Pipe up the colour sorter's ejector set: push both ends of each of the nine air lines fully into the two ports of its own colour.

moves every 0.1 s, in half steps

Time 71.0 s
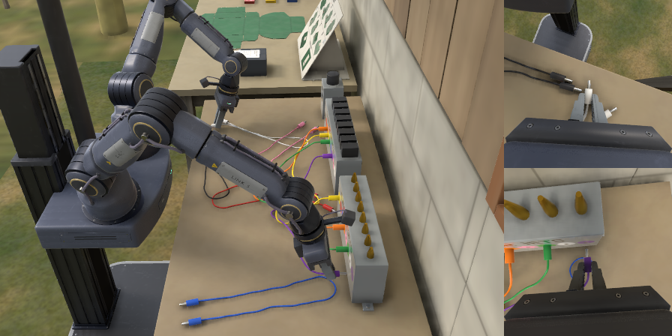C536 R535719448535594499497500400012e449623465 L459732634467594492476500597012e421630669

R519498499 L506448515500452500500e461468488
R516498500 L508454523500440500500
R519496499 L511462529500438500500
R523498499500500496500 L514468533500438500500
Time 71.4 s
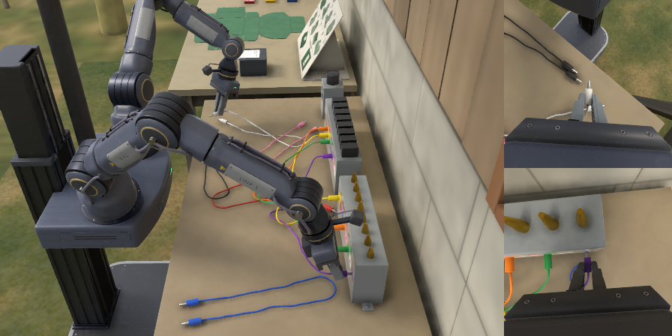C536 R539719448534594499497500400012e452626465 L461721639473594480440500580012e413623666

R530496499499500493500 L514470533500438500500
R536494497500500488500 L514474533500438500500
R542492498499500486500 L515474531500438500500
R540492497 L515474531500438500500
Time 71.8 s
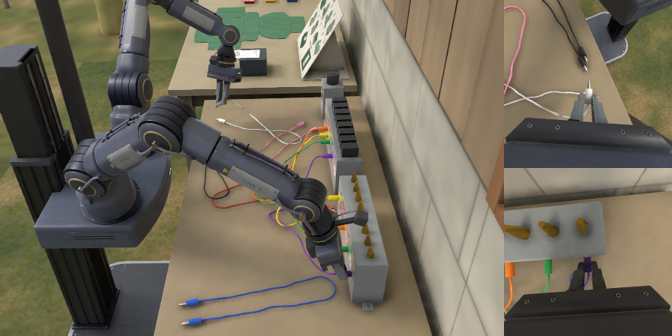C536 R542719448536593500498500400012e454628465 L464715646485594470411500545012e407618662

R533490498 L515476531500440500500
L517478532500438500500
R529492498 L518480530500438500500
R513494498499502493500 L517484532502438501500
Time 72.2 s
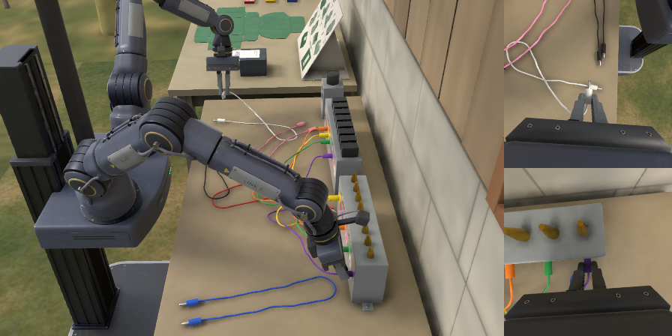C536 R542719448535594499498500400012e454629465 L466710653500594466400500502012e403613657

R496498500498502499500 L518488533500438500500
R493498501500500500500 L517492535500438500500
L514494537500440500500e491494491
L513496539500438500500
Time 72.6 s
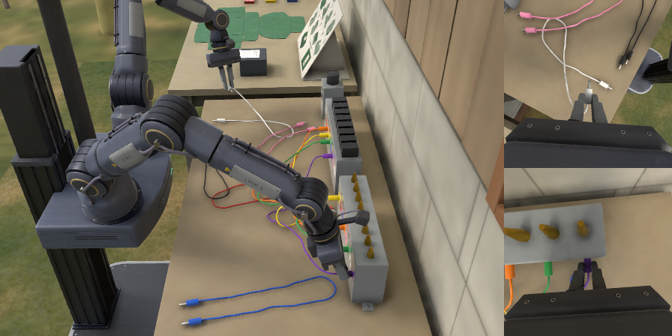C536 R542719448535594499497500400012e454627465 L471708660514594469410500457012e401610653

R495498502500500500500 L514496537500440500500
L515498540500438500500
L515498540501440498500
L515498543501438498500
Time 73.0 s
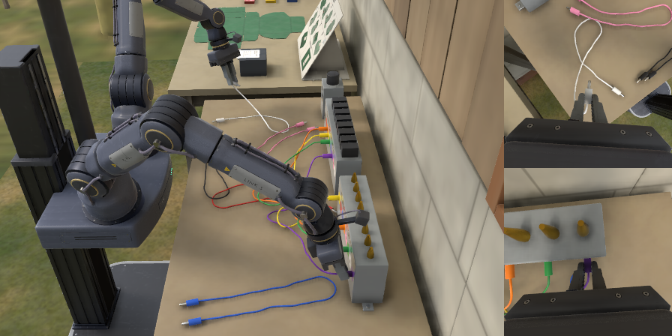C536 R542719448536593499497500400012e453627465 L474708668525594477433500426012e401609651

L517498544502438501500
L518498546500438500500
L519498552500440500500
L522498560501448498500
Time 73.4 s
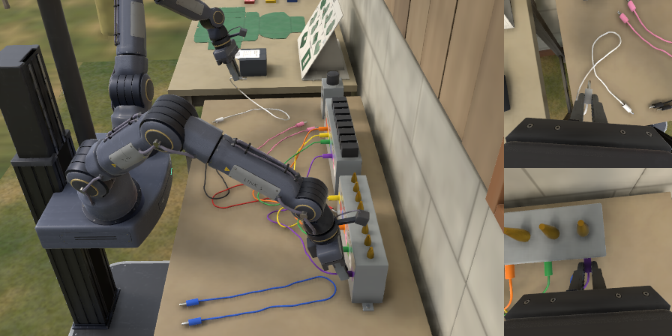C536 R542719448536593499497500400012e453627465 L478708677533594490472500404012e403608650

R493498501 L528500566501456498500
L522500555500474500500
L514498537
L504498518
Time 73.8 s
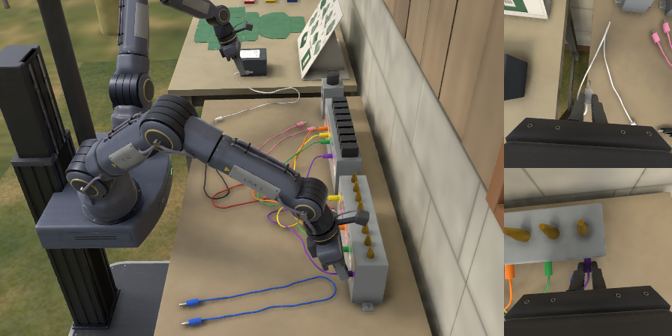C536 R542719448536593499497500400012e453627465 L483708690534594499498500400012e406612655

L501498507
hold
hold
hold
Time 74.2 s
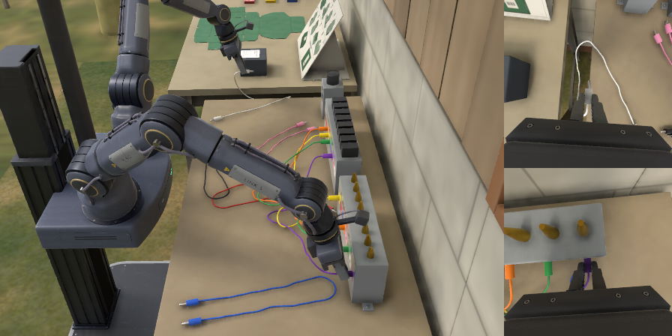C536 R542719448536593499497500400012e453627465 L483708691534594499497500400012e407612655

hold
L496498498
hold
hold
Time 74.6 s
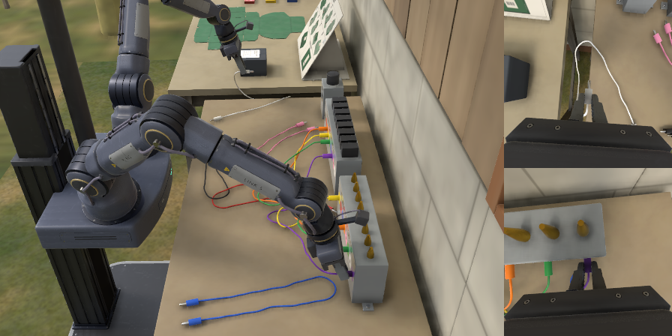C536 R542719448536593499497500400012e453627465 L483708690534594499497500400012e407612655

hold
R497498501500500500515
R500496500
R498486499
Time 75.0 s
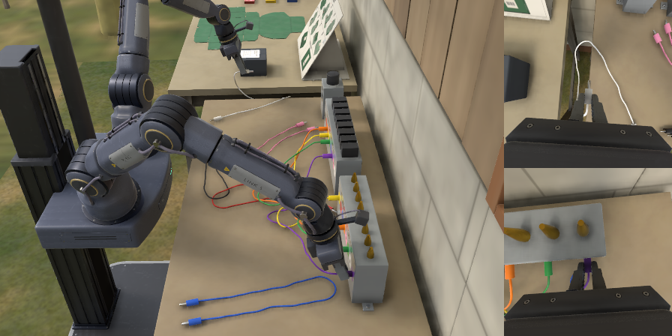C536 R542719448536593499497500400012e453627466 L483708690534594499497500400012e407612655

R493472501
R482446499500500500500
R468436501
R452448501
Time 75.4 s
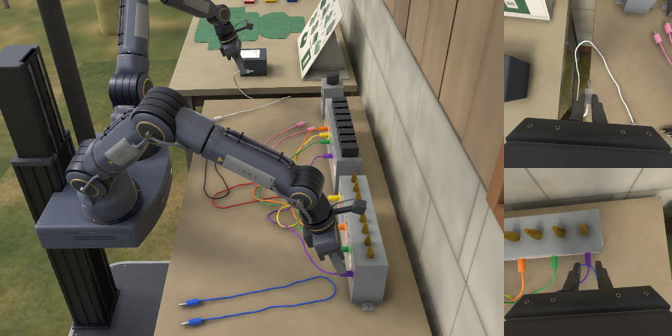C536 R539710448535594499497500400027e449622466 L483708691534594499497500400012e407612655

R440466501501500503500
R445482500
R462490499
R480496498
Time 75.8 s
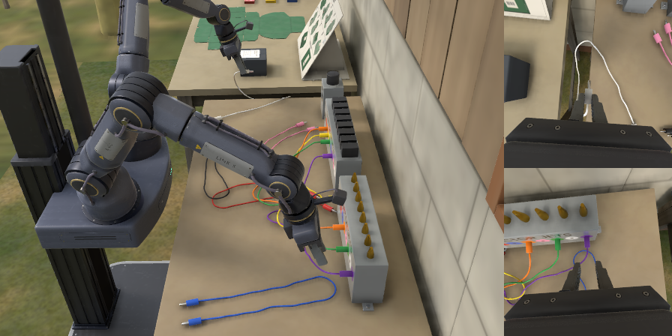C536 R529705448534594499497500400027e440615466 L483708691534594499497500400012e407612655

hold
hold
hold
L503498479
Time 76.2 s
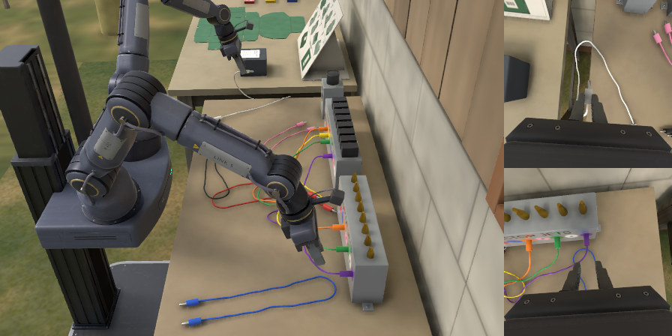C536 R528705448534594499497500400027e440615466 L483708690534594499497500400012e407612655

L511498456
L522498427
L530498405
L531498394
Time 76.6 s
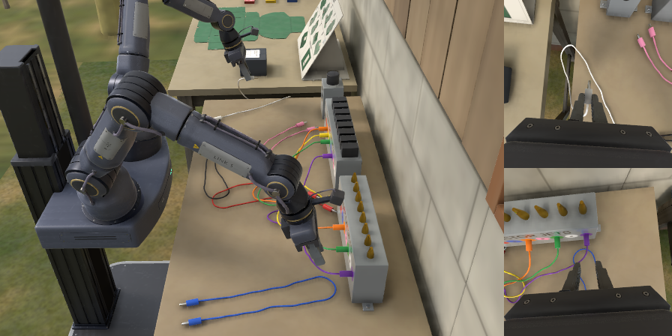C536 R528705448534594499497500400027e440615466 L489708674534594499497500400012e408609651

L531498389e513488480
L533498390e515494485
R497498501 L532498392
L531498394
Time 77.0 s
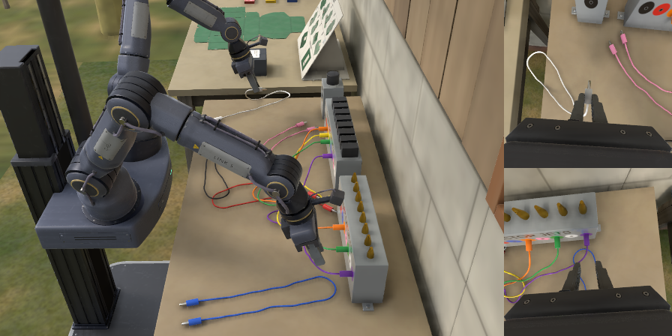C536 R528705448534594499497500400027e440615466 L495708654534594499497500400012e412607647

L532498392
L532500392
L533500395
L532498392
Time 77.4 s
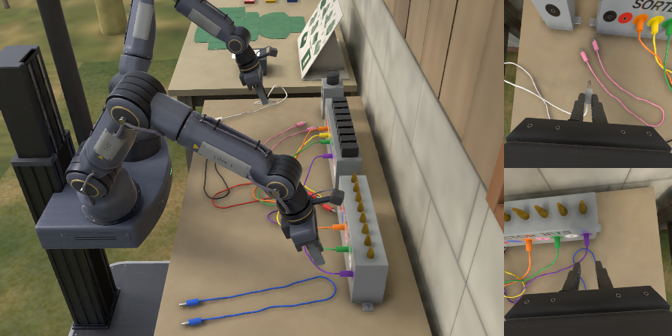C536 R528705448534594499497500400027e440615466 L502708631534594499497500400012e420607644

L532498392499500497500
L533498395
L533498395e564516478
L533498395e566518475
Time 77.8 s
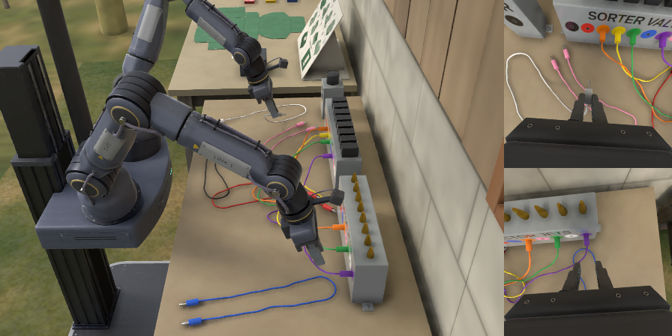C536 R528705448534594499497500400027e439615466 L511708606535594499497500400012e432609639

L532500392
L531498394
L531498394
L531498394
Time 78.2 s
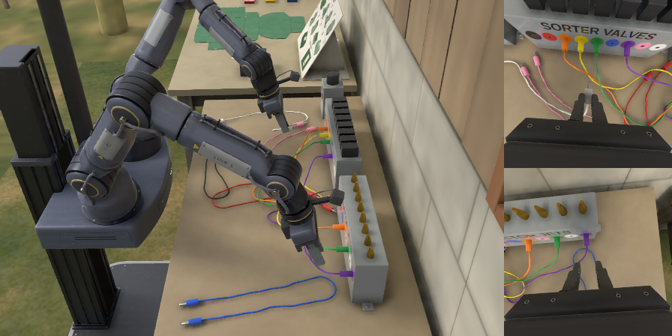C536 R528705448534594499497500400027e440615466 L518708583535594499497500400012e445613630

L532500392
L533498395e560530437
L534498393e557534433
L532498397e550534429
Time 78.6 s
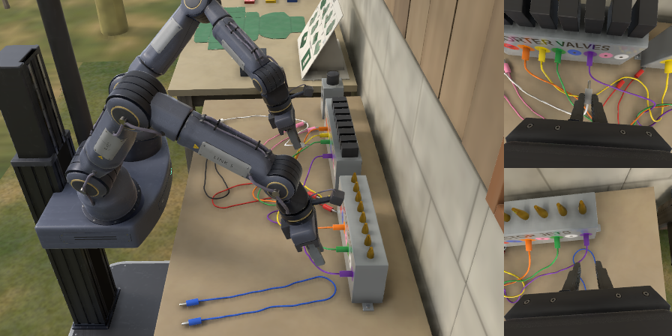C536 R528705448534594499497500400027e439614466 L525708560535594499497500400012e458618617

L534504398499500497500e547538423
L540528419e547548432
L544552442
L534552471
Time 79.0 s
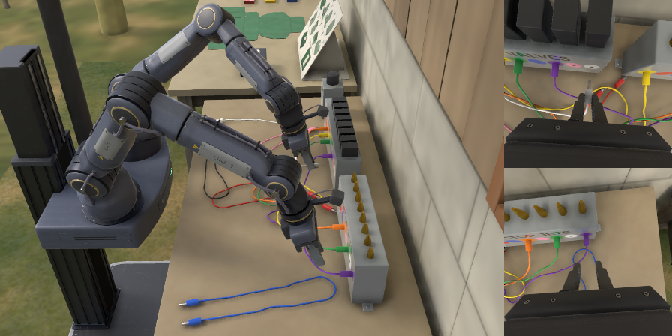C536 R528705448534594499497500400027e439614466 L533714545535594499498500400012e467628602

L520534493
L510516503
hold
hold
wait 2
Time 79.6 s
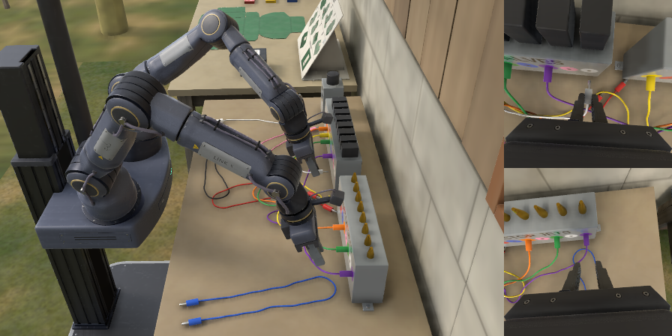C536 R528705448534594499497500400027e439614466 L536719544536593499497500400012e470632600

hold
L498498504
L497498505
hold
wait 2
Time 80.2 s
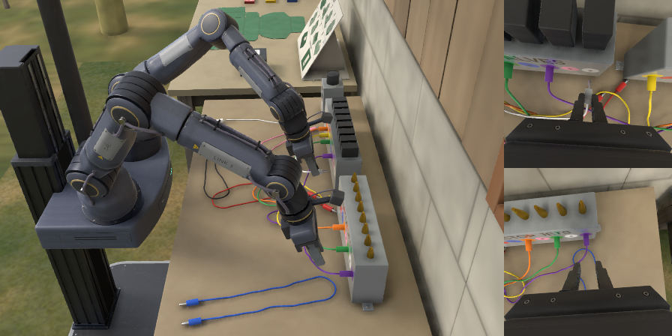C536 R528705448534594499497500400027e439614466 L536719545536593499497500400012e470631601

L512498500
L523496499
L522498501
L517498502
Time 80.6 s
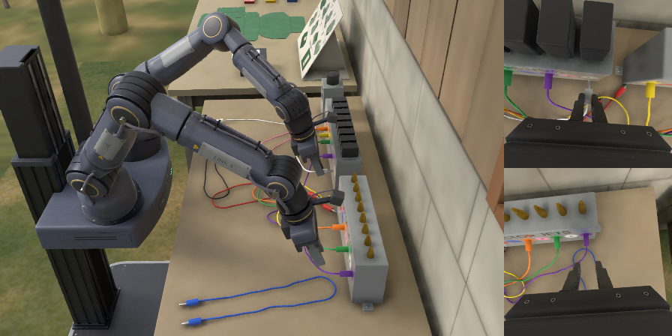C536 R528705448534594499497500400027e439614466 L540719544535593499497500400012e471634600

L517498502500500500500
L521496500
L525498500500500496500
L530496500499500493500
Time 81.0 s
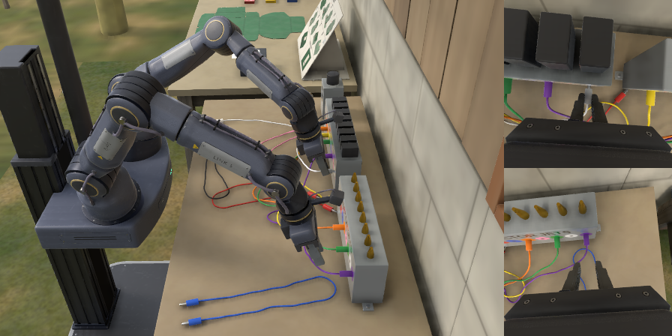C536 R528705448534594499497500400027e439614466 L543719545535594500498501400012e472636598

L534494500499500490500
L541492500498500487500
L537492500499500486500
hold
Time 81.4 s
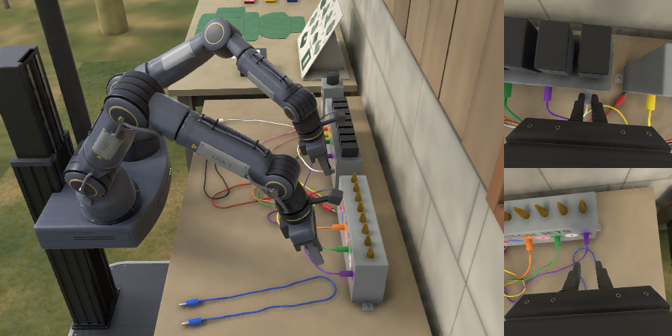C536 R527704448534594499497500400027e440615466 L545719544536593500498501400012e473638597

hold
R502502501 L531492501497500489500
L515496502497500494500
L497498501496500498500
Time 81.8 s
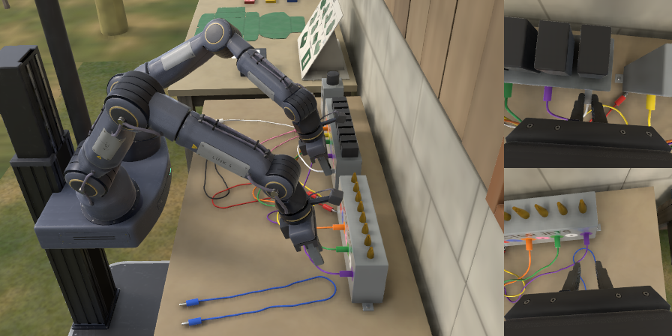C536 R527705448534594499497500400027e440615466 L545719544536593500498501400012e473637597

L495498502497500501500
hold
L496500500
hold
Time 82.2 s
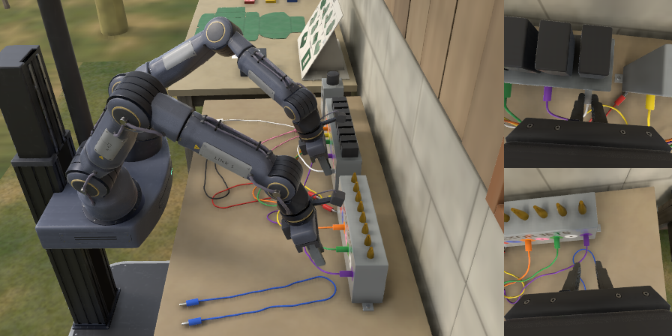C536 R528705448534594499497500400027e440614466 L545719544535593500498500400012e473636598

L497500501500500500515
L500500500
L502498501
L499486502
